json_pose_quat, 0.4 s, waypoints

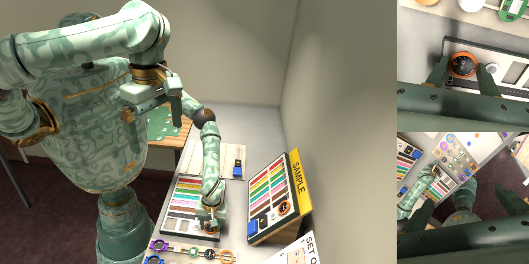R 463 -158 583, 3 0 -100, -10 -99 0, 110. L 476 58 35, 0 0 -100, -92 -40 0, 51. Base. Camera 790 -491 885, -46 70 -55, 83 55 -1
{"right": {"position": [0.463, -0.158, 0.583], "rotation": [0.002, -0.998, 0.052, -0.016], "gripper": 0.110}, "left": {"position": [0.476, 0.058, 0.035], "rotation": [0.000, 0.837, -0.547, 0.001], "gripper": 0.051}, "base": [0.000, 0.000, 0.000]}

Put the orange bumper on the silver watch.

{"left": {"position": [0.476, 0.059, 0.035], "rotation": [0.000, 0.837, -0.547, 0.000], "gripper": 0.066}}
